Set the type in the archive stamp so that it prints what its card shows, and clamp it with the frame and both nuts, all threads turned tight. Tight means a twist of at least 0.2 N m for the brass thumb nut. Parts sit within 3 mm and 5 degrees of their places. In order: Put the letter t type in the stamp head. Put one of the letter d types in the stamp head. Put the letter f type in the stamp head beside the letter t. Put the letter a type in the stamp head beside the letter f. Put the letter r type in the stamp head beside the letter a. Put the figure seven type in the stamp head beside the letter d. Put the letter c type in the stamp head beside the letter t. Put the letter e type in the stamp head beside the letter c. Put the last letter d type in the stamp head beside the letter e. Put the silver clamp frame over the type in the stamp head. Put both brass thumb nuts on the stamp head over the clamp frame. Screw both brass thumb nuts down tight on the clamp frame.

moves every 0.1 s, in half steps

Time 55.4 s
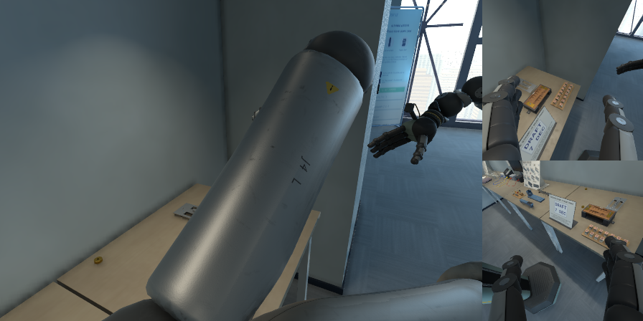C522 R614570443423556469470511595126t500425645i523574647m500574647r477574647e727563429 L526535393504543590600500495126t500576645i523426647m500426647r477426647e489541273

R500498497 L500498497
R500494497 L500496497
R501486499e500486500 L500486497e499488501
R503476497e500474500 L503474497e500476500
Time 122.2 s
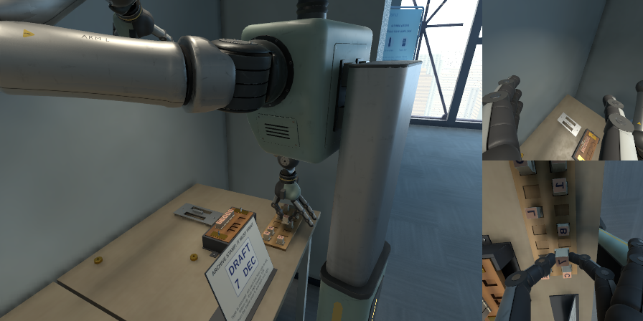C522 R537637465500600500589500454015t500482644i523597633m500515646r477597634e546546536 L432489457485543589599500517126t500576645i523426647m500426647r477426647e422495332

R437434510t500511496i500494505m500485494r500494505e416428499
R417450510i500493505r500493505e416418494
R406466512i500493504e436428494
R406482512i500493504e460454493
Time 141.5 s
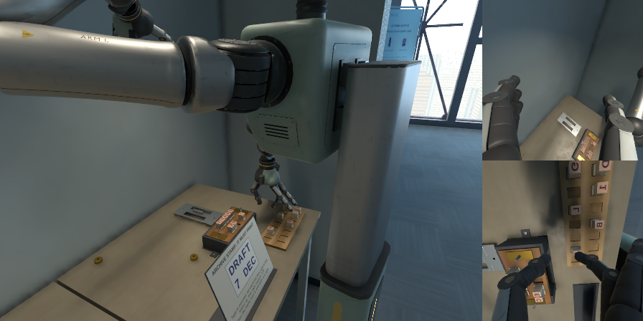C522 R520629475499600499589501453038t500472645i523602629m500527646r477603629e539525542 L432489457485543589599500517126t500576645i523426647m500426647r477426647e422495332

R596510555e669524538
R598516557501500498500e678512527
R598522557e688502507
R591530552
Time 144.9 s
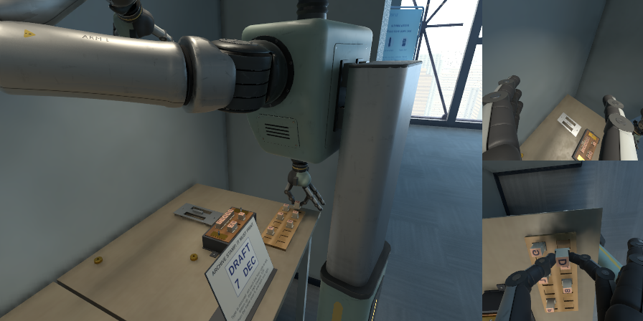C522 R554640496499600500589501454015t500482644i523597634m500515645r477596635e600528543 L432489457485543589599500517126t500576645i523426647m500426647r477426647e422495332

R458428473t500510496i500494505m500485494r500493505
R430442460i500493505r500496503e378514525
R415460453t500510497i500493505e338522518
R411470452i500494504r500501499
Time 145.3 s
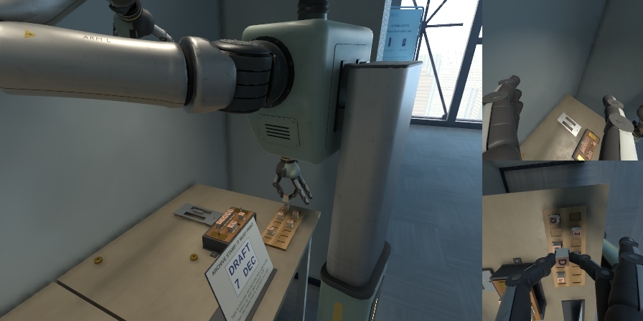C522 R539629488499600500589501454015t500483644i523590640m500515645r477589640e579529547 L432489457485543589599500517126t500576645i523426647m500426647r477426647e422495333

R408478446
R408484443e329496474
R409488444e335474463
R410492447502500501500e355470453
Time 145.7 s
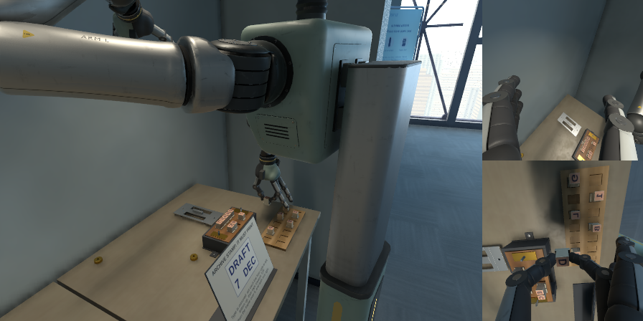C522 R519625476499600500589501454015t500483645i523587641m500515646r477585643e543529542 L432489457485543589599500517126t500576645i523426647m500426647r477426647e422495332

R408498446e383486446
R408500446e395484440
R415504450e411480442
R419508454e428490446
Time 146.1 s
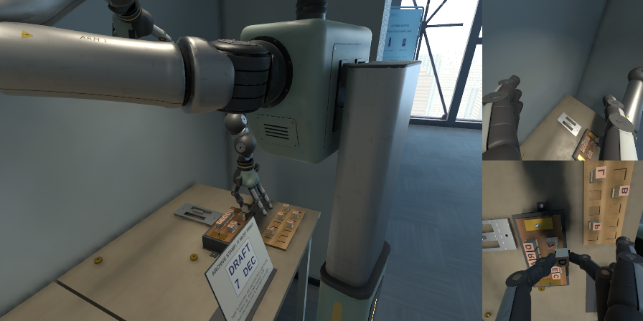C522 R499626465499600500589501454015t500483645i523587641m500515646r477585643e519525530 L431489456485543589599500517126t500576645i523426647m500426647r477426647e422495332

R444512465i500498501
R467512477
R487512490
R498510499i500498501
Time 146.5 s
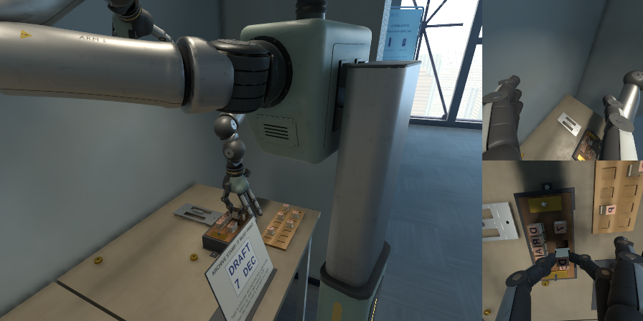C522 R492629461499600500589501454015t500483645i523585642m500515646r477585643e512526523 L432489456485543589599500517126t500576645i523426647m500426647r477426647e422495333

hold
hold
hold
Ri500498501
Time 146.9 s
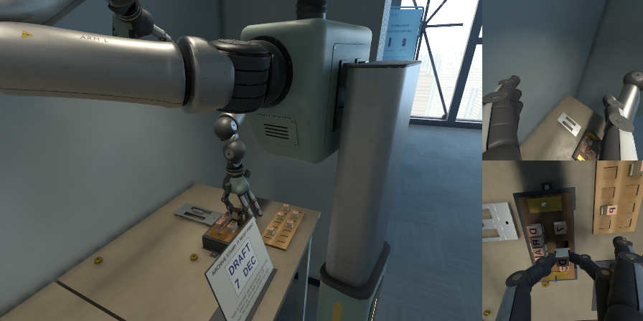C522 R492629461499600500589501454015t500483645i523584643m500515646r477585643e513527523 L432489457485543589599500517126t500576645i523426647m500426647r477426647e422495332

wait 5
R504498501
hold
hold
hold
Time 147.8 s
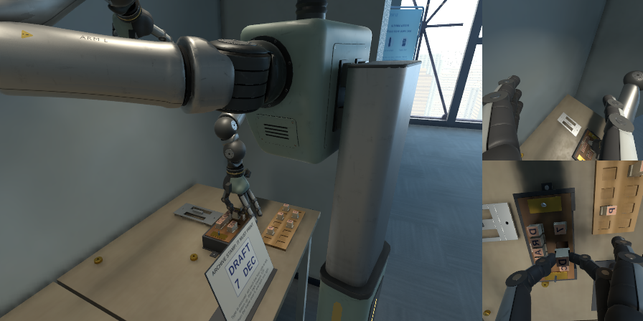C522 R492629461499600500589501454015t500483645i523582644m500515646r477585643e513527524 L432489456485543589599500517126t500576645i523426647m500426647r477426647e422495332

R503508502499500504500
R505516504498500506500
R506522502
R504524501
